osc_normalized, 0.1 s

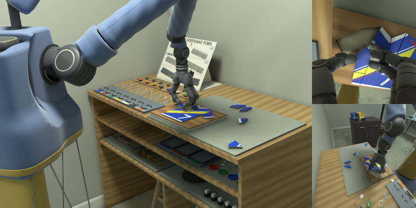R 595 -471 910, -1 0 -100, -35 -94 0, 28, tips 0 -27 159, 15 23 160, -15 23 161. Base. Camera -1140 -1144 1579, 85 40 -33, 41 -91 -7

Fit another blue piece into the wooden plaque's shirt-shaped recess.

[-0.003, -0.002, -0.010, 0.000, 0.000, 0.000, 0.83, 0.000, 0.000, 0.000, 0.000, 0.000, 0.000, 0.000, 0.000, 0.000, 0.000, 0.000, 0.000]
